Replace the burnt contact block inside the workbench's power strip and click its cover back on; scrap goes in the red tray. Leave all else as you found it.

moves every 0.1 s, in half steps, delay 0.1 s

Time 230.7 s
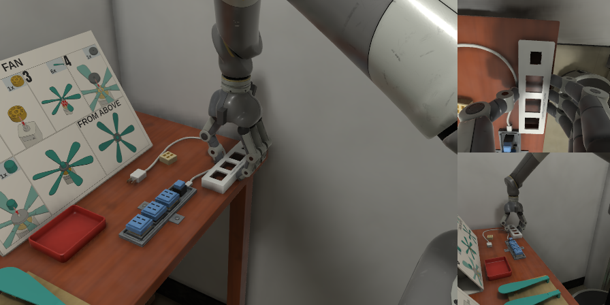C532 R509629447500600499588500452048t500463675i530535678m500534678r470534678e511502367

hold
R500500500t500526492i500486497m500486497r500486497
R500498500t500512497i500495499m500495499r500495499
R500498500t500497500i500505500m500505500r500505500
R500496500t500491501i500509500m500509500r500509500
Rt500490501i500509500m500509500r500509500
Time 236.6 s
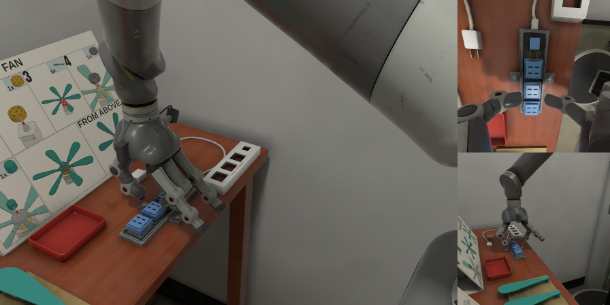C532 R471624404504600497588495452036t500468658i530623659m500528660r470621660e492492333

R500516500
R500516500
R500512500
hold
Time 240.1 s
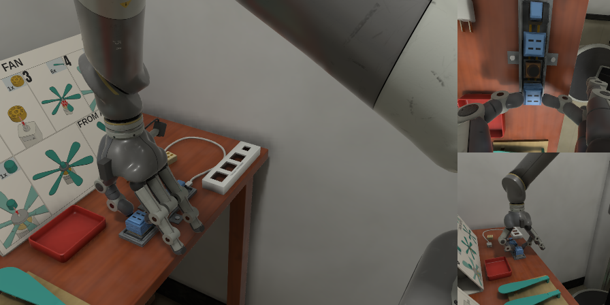C532 R466624395504600497588495452031t500471658i530603673m500525660r470604673e491491327

R525496544i500511492r500512491
R521512536i500507494r500512491
R511518522i500505496r500508493
R504512509i500506495
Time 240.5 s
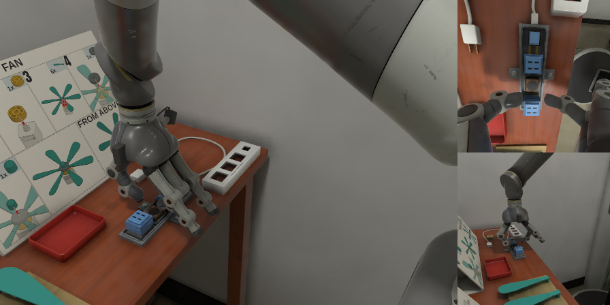C532 R470623403504600497588495452035t500470657i530614666m500528660r470618663e492491333

Rr500503497
Ri500505496
R500500500i500505496
Ri500505496
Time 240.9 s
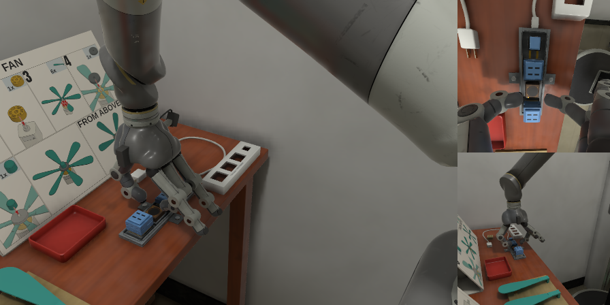C532 R471625404504600497588495452035t500470658i530617664m500528660r470624658e492493334

Ri500505495
R500502500i500504496
R502512501i500504496
R502522501
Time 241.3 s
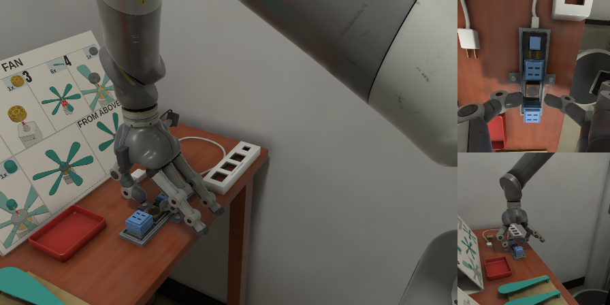C532 R471625404504600497588495452035t500470658i530620661m500528660r470624657e492493334

R500522502
R500518500
hold
R500502500i500505496
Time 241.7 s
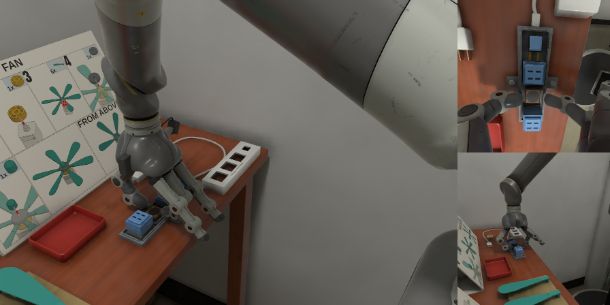C532 R471630404504600497588495452035t500470658i530621660m500528660r470624657e491495335

hold
hold
Rt500505500i500501499m500495499
hold
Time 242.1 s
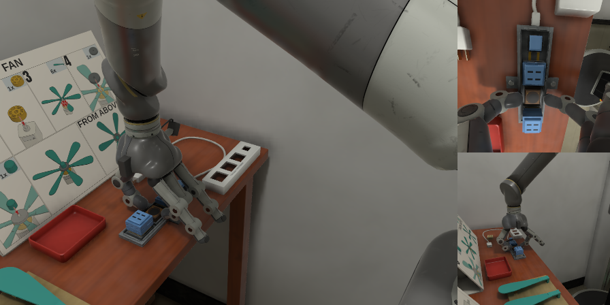C532 R471630404504600497588495452035t500470658i530625657m500528660r470624657e491496335

Rm500495500
Rt500503500m500495500
Rt500502500m500495500
Rt500503500m500495500
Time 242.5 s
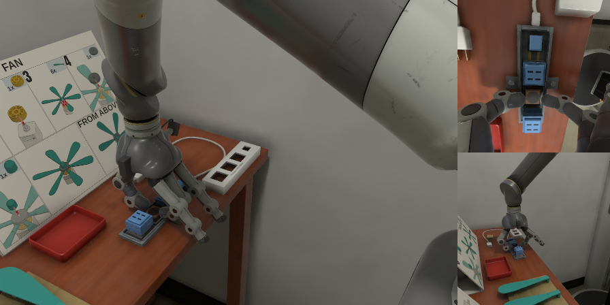C532 R471630404504600497588495452025t500474658i530625656m500523660r470624657e491496335

Rt500503500m500495500
Rt500504500m500495500
Rt500501499i500499501m500497498
Rt500503498i500495504m500494496r500495504
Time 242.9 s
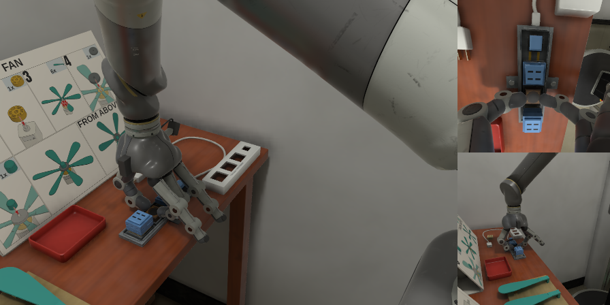C532 R471630404504600497588495452020t500476659i530625657m500519661r470624657e491495335

Rt500505496i500493506m500490494r500493506
Rt500505497i500493506r500492506
R500496500t500507497i500492506m500489495r500492506
R500490500i500492506r500492506
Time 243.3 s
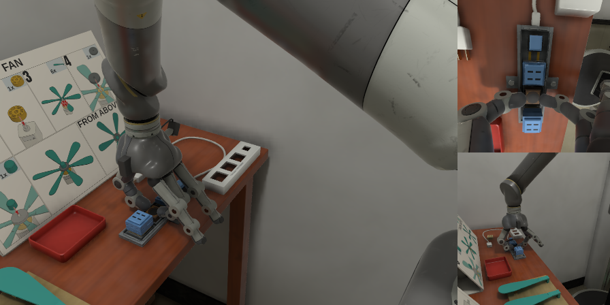C532 R471630404504600497588495452020t500475658i530619662m500519660r470617663e491496335

R500478500i500492506r500492505
R502466500i500492505r500492505
R494458499500492498500i500492505r500492505
R481454498500478498500i500492505r500492505
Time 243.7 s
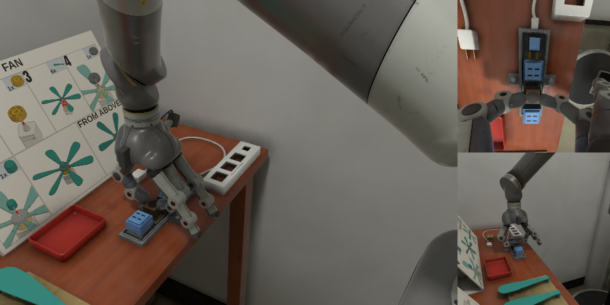C532 R471624404504600498588495453020t500475658i530609669m500519660r470608669e492493334

R464464494500462498500i500492505r500492504
R446478490500444498500r500492504
R435494486499432496500i500496502r500493504
R430506483499428496500
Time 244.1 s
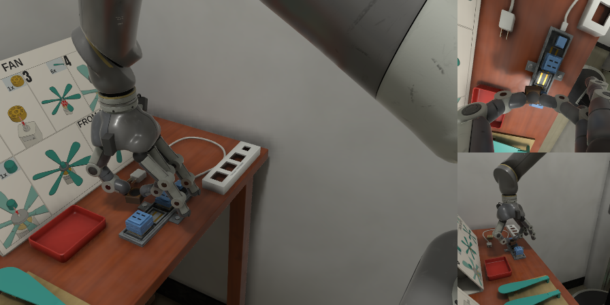C532 R461617403506600499599494486020t500475658i530600674m500519660r470599674e493490332

R428510482500428498500
R428510480500426498500i500499500
R430512482501428498500
R432512481502432500500i500498501r500499500
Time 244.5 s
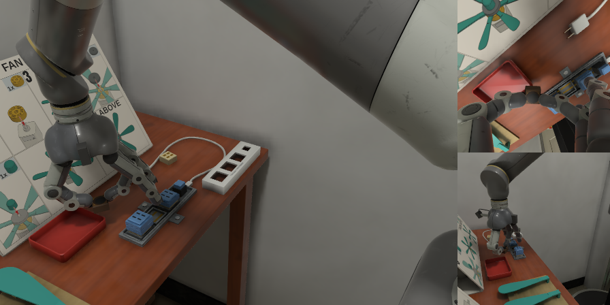C532 R446620399509600503590491542020t500475658i530598675m500519660r470595676e490494332

R444514482502444500500i500497501
R464516488502464500500
R480514494500480502500
R494508499
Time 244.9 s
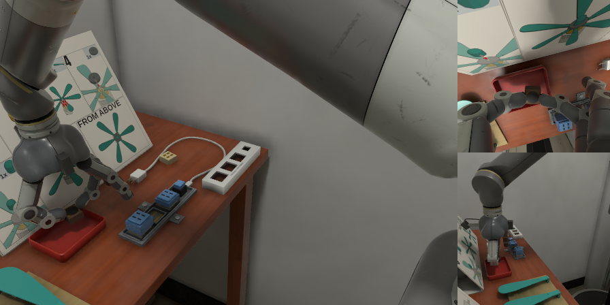C532 R435623395508599507569489571020t500475658i530595676m500519660r470594676e487499332

R500500500
hold
hold
hold
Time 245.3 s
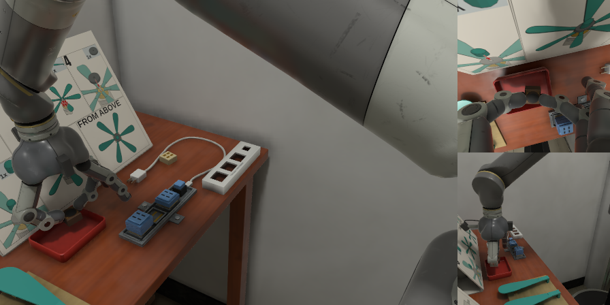C532 R435623395507599507568490572020t500475658i530595676m500519660r470594676e487499332

hold
R500516500
R500530500
R500532500
R500522500
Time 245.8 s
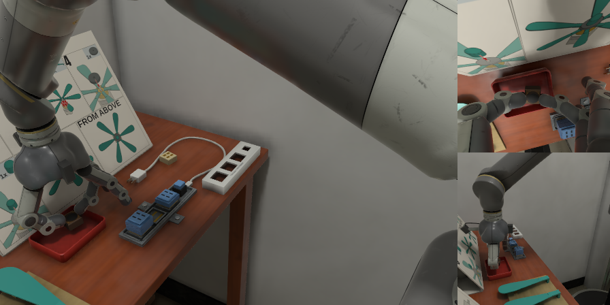C532 R435627395507599507568490572020t500475658i530595676m500519660r470594676e486501333

R500512500
hold
hold
Rt500505498m500492496
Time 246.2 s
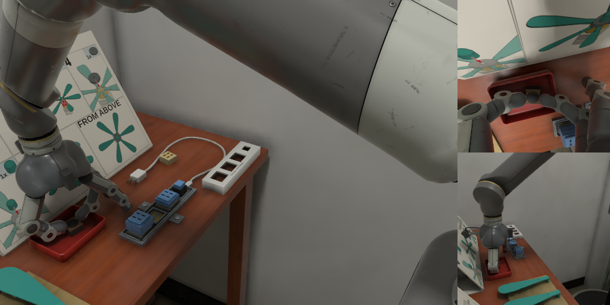C532 R435630395507600507568490572020t500476658i530595676m500519660r470594676e486503333

R500500500t500502499m500497499
R500498500t500499500m500501500
R500494502t500498500m500502500
R500482502t500496500m500504500
R502470501t500493500i500505497m500508500r500506497
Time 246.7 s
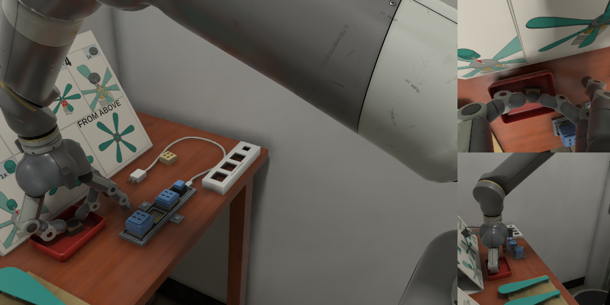C532 R435629396507599507568490572022t500475658i530595676m500520660r470594676e486502333

R506468507t500495500i500516491m500508500r500516491
R513474520i500520488r500517491
R527486545500498500500i500519488r500516490
R542496566498496500500i500515489r500514490
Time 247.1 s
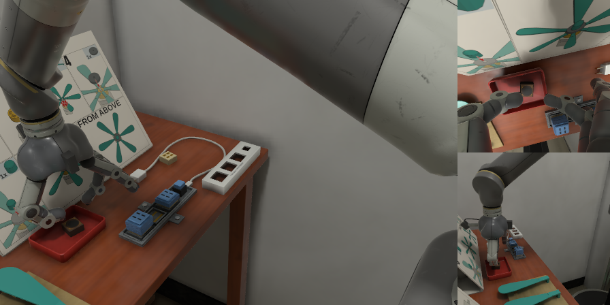C532 R436623399507599508568490572035t500470658i530611667m500528661r470609669e488499333

R550502581i500509493r500513490
R553502586498498500500i500507495
R553502586499496502500i500504497r500506495
R553500586499496502500
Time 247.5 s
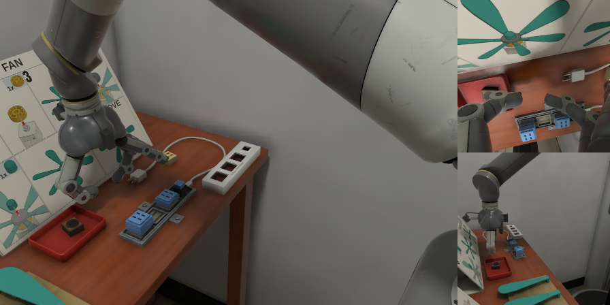C532 R448623416506600506566491574036t500469658i530624658m500528661r470623658e492500344

R555502586499498502500
R553502586499498502500i500502498
R553502586499496502500
R553502586
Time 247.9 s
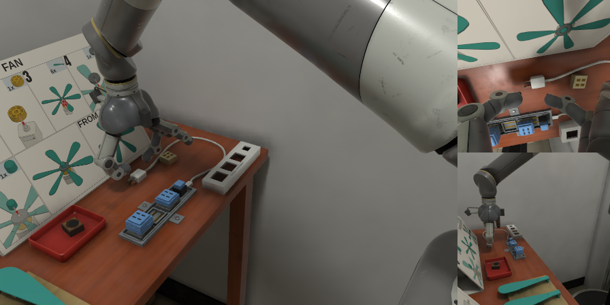C532 R459623436504600505565493576036t500469658i530622659m500528661r470624657e499504357

R550502583500498502500
R546504573499498502500
R533508554
R520512532500498500500
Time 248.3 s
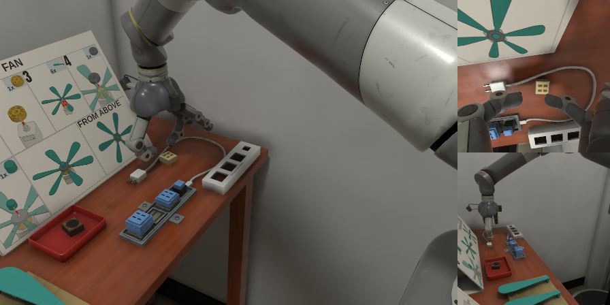C532 R470624453503600504563495577036t500469658i530623659m500528661r470625657e506512369

R507508513
R503502503
R500500500
hold
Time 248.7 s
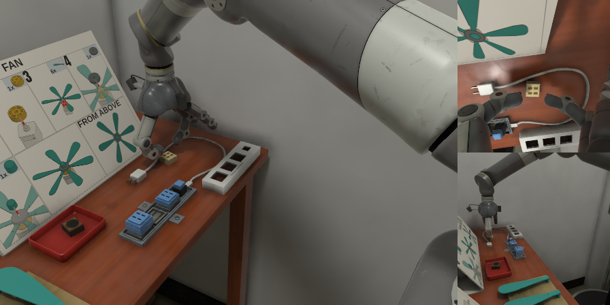C532 R472625456503600504562495578036t500469658i530623659m500528661r470625657e508515372

hold
hold
R500512502
R500526502
R500528502
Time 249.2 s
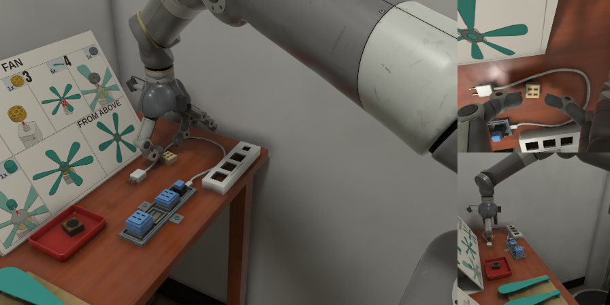C532 R472627456503600504563495578036t500469658i530623659m500528661r470625657e508516372

R500520502
hold
hold
hold
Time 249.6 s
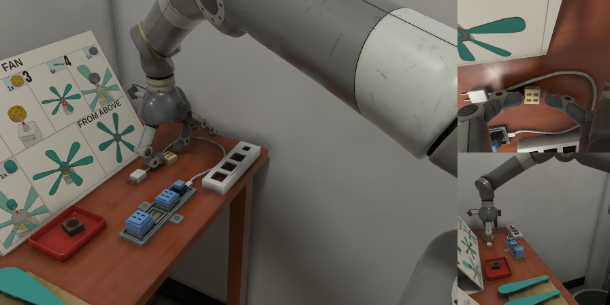C532 R472631456503600504563495578036t500469658i530623659m500528661r470625657e508519373

R500500498
Rt500504500i500502498m500495500
Rt500505500
Rt500505500m500494500
Rt500504500m500494500
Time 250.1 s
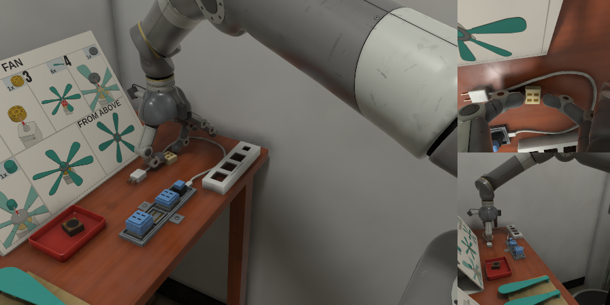C532 R471631456503600504563495578029t500472658i530622660m500525661r470625657e508519373

Rm500494500
Rt500503500m500494500
Rt500503500m500494500
Rt500500499m500498499
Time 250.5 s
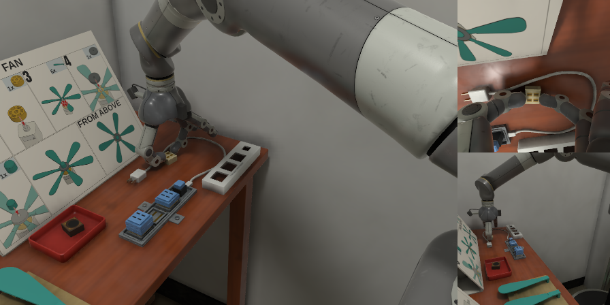C532 R471631456503600504563495578020t500475658i530622660m500519661r470625657e508519373

Rt500502498i500501499m500495497r500497503
R500502500i500499501r500495505
R500500500t500505498i500497502m500493497r500493506
R500492500i500496503r500492506
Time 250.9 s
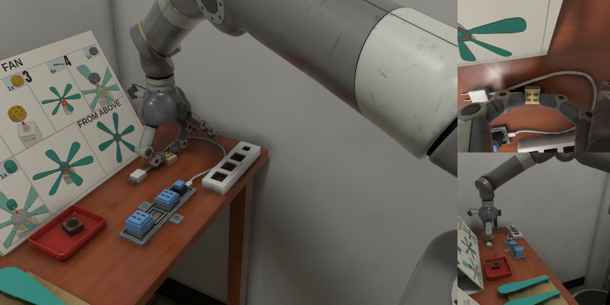C532 R471631456503600504563495578020t500475658i530620661m500518660r470622659e508519373

R500482500i500495504m500492496r500493505
R500474498500502500500t500506498i500492506m500491496r500492506
R500470490500508500500t500507497i500492506m500490495r500492505
R498472466500526500500i500493505m500489495r500492505
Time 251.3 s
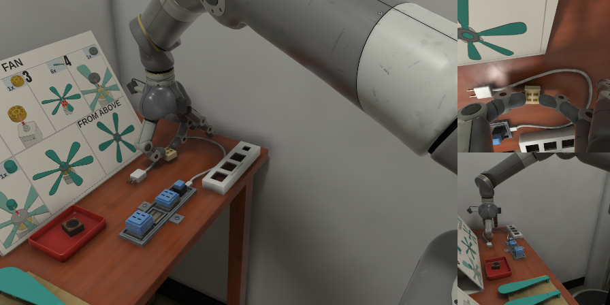C532 R472627455503600504564495577020t500475658i530614666m500518661r470613666e508517372

R497478437500548500500i500494504m500488494r500492505
R497482417500564498500i500495503r500492505
R496482406500574498500r500492505
R498484402500576498500i500496502r500493503
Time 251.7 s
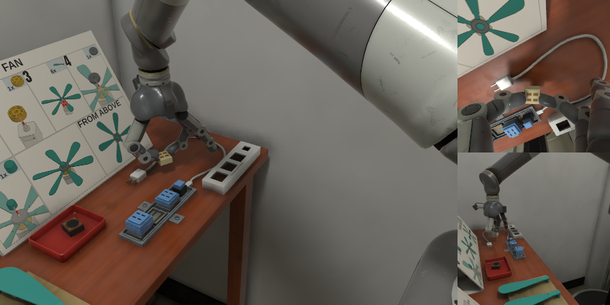C532 R471622441504600502588495546020t500475658i530606671m500518661r470603673e503505363

R498484402500574498500i500496502r500496502e477450429
R498488404500574498500e479456429
R500494403498574499500i500496502r500497501e477466427
R500500405498570499500
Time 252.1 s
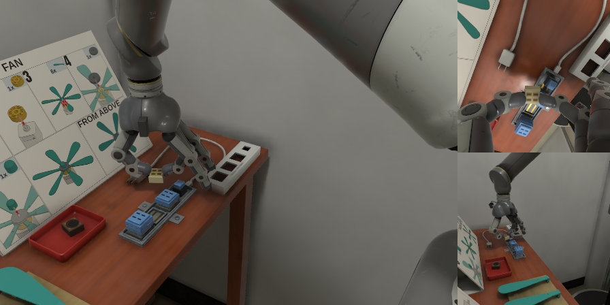C532 R471619419505600500599495490020t500475658i530602673m500518661r470598675e498494347

R499508418500562498500i500496502
R498520449500538498500
R501530477498516499500
R501532496i500497501
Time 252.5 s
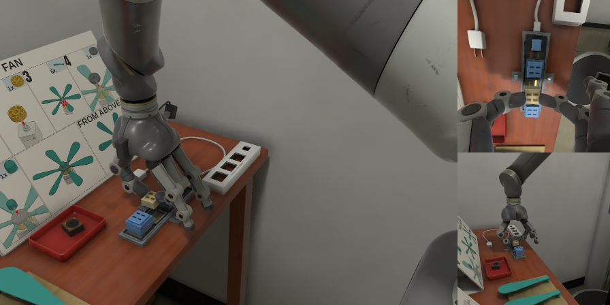C532 R470622404505600498588495453020t500475658i530598675m500518661r470595676e493490334

R500528500500500500500
R500516500
Ri500498500
hold
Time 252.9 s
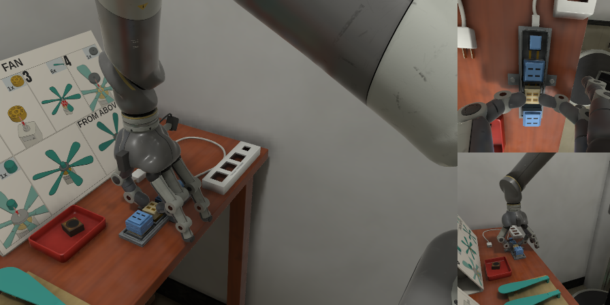C532 R471627404505600498588495453020t500475659i530596676m500518661r470595676e492493335

hold
hold
R500502500500500502500
R502504500503500503500
R502506500
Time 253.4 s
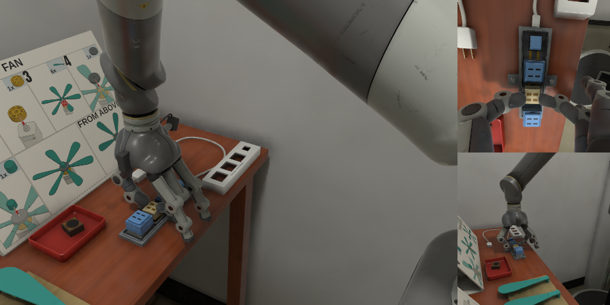C532 R471627404504600498588496453020t500475659i530594676m500518661r470595676e492493335

R500508498500500502500
R500510500
R500510502
R500508500
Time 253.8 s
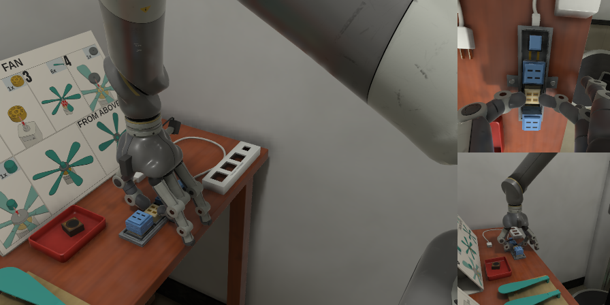C532 R471629404503600499588497453020t500475659i530594676m500518661r470595676e492493335

hold
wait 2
R500500500t500504498m500494497
R500498500t500500501m500499500
R500496500t500498500m500502500
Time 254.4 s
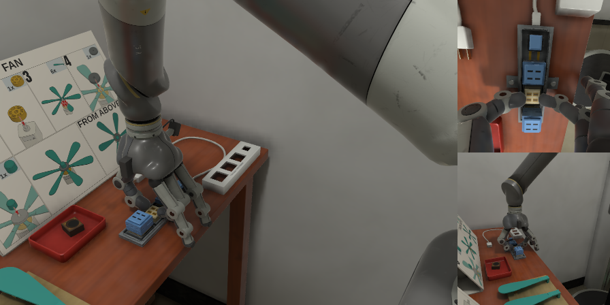C532 R471630404503600499588497453020t500475659i530594676m500518661r470595676e492494336

R500494500t500497500m500503500
R500484500t500495499i500502499m500506500r500502499
R500472498t500494500i500516492m500509500r500515492
R496464493498500499500t500497499i500520489r500520489
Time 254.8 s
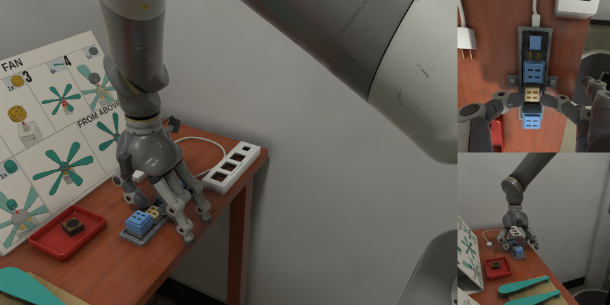C532 R471627404503600499588497453027t500472658i530595675m500522661r470595676e492493335

R492464485497500497500i500517490r500520488
R483476473i500516489r500517488
R477492462500500498500i500512491m500501499r500511491
R479500462r500507494
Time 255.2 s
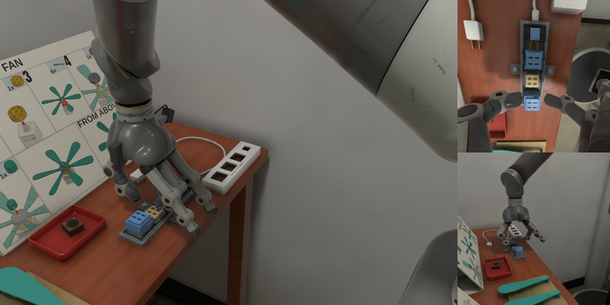C532 R468621399504600498588495453035t500470657i530618663m500528661r470619662e493489331

R485500473i500505496r500504497
R492500485
hold
hold
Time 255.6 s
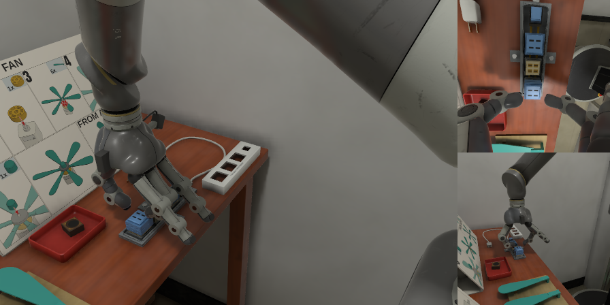C532 R465621394505600498588495453035t500469658i530625657m500528660r470625657e492488326

hold
R502510501
R502518500500502500500
R500522500
R500518500
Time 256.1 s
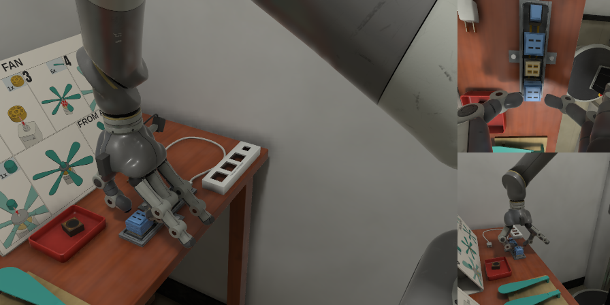C532 R465623394505600497588495452035t500469658i530625657m500528660r470625657e491489327

R500510502
hold
hold
hold
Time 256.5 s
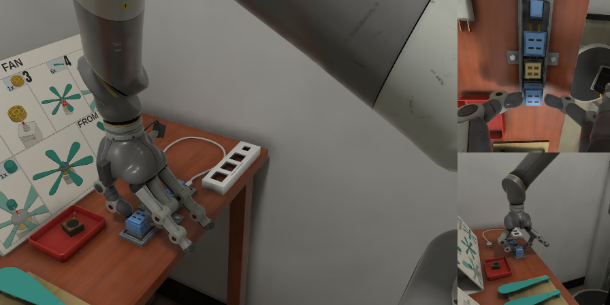C532 R465626395505600498588495452035t500469658i530625657m500528660r470625657e490491328

Rt500505500m500495500
hold
hold
Rt500503500m500495500
Rt500498500m500495500
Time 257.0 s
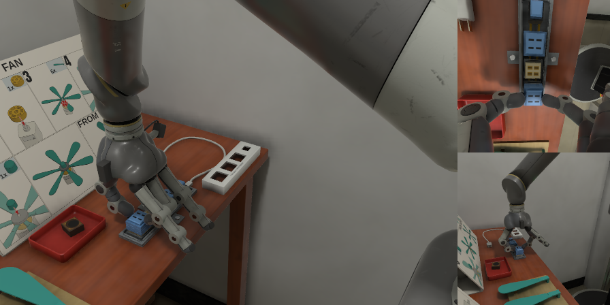C532 R465626395505600498588495452027t500474658i530625657m500524660r470625657e490491328

Rt500498500m500499500
Rt500501499i500499501m500497498r500499501
Rt500504498i500495504m500496497r500495504
Rt500505498i500491507m500493497r500492507
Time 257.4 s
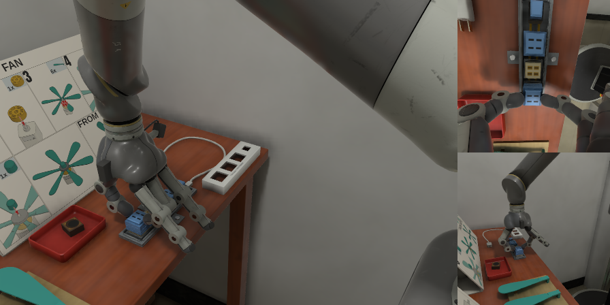C532 R465626395505600498588495452026t500472658i530624657m500522660r470624657e490491328

Rt500505498i500492507r500492506
R502496500t500506498i500492506m500492497r500492506
R502486500i500492506r500492506
R504482509i500492506r500492505
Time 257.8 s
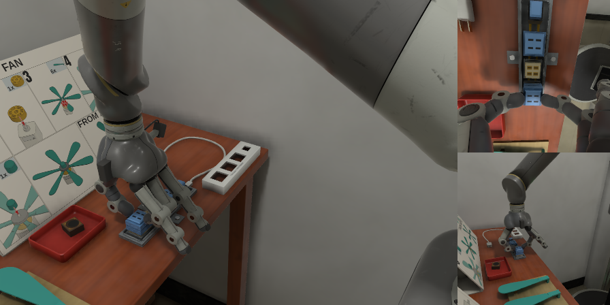C532 R466625394505600498588495452026t500473658i530615665m500522660r470614665e491491328

R512488526i500492505r500492505
R519496539i500493504r500492505
R522502542i500497502r500492505
R516510533500498500500i500496502r500492504
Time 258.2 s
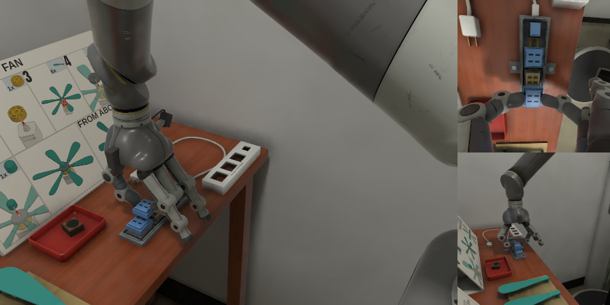C532 R469623401505600498588495452026t500473658i530605672m500522660r470605671e492490330

R508518517i500495502r500495502
R503518503i500497501r500497501
R502510501i500496502r500496502
Ri500495502
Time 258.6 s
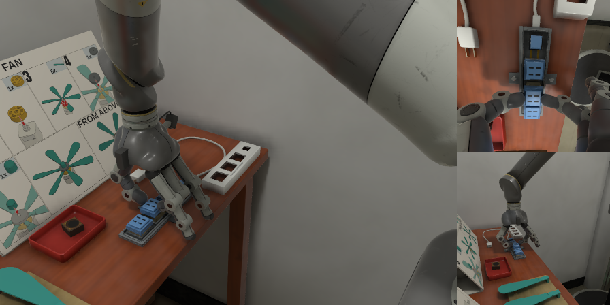C532 R470626404505600497588495453026t500473658i530601673m500522660r470599675e492493334

hold
hold
R498502500i500498501r500499500
R498506500500500502500
R500510500
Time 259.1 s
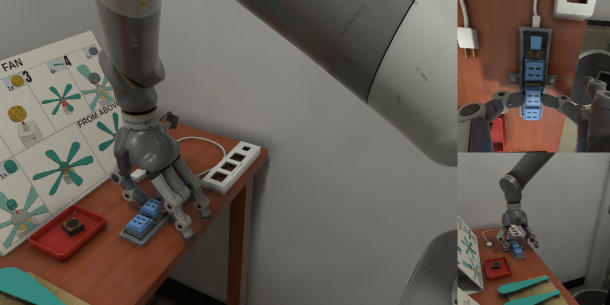C532 R470626404505600498588495453026t500473658i530596676m500522660r470595676e492493335

R500510502
R500506500
hold
hold
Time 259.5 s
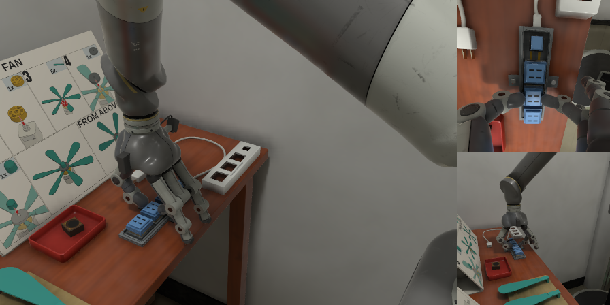C532 R470628404504600498588496453026t500473658i530595676m500522660r470594676e492494335

Rt500503499m500496498
R500498500t500500499m500499500
Rt500498500m500502500
R500494500t500497500m500503500
R500484500t500495500i500502499m500506500r500502499
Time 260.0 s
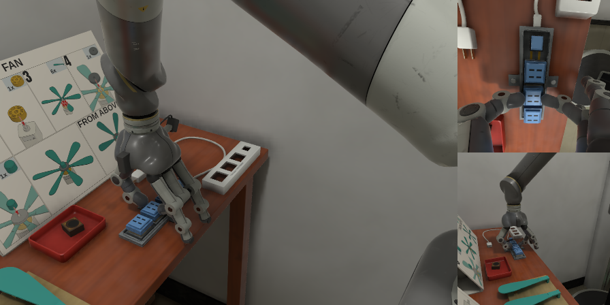C532 R470628404504600498588496453026t500473658i530595676m500522660r470594676e492494335

R502472501t500497500i500515492r500515492
R508464508502500501500i500517491r500517491
R516462517503500503500i500520488r500517490
R519476520501500506500i500516489r500516489
